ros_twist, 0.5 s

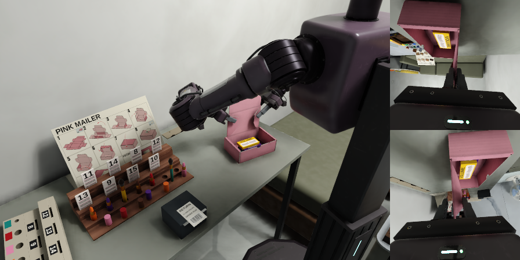R 487 -62 937, -3 82 -58, -100 -4 0, 34. L 488 68 937, -5 -82 -57, 100 -5 0, 7. Base. Camera -424 704 1606, 75 -36 -55, -44 -90 -1

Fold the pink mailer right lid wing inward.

right_twist: {linear: {x: -0.003, y: -0.003, z: 0.000}, angular: {x: 0.00, y: 0.00, z: -0.04}}
right_gripper: {position: 0.050}
left_twist: {linear: {x: 0.000, y: 0.000, z: 0.000}, angular: {x: 0.00, y: 0.00, z: 0.00}}
left_gripper: {position: 0.004}
cmd_vel: {linear: {x: 0.000, y: 0.000}, angular: {z: 0.000}}
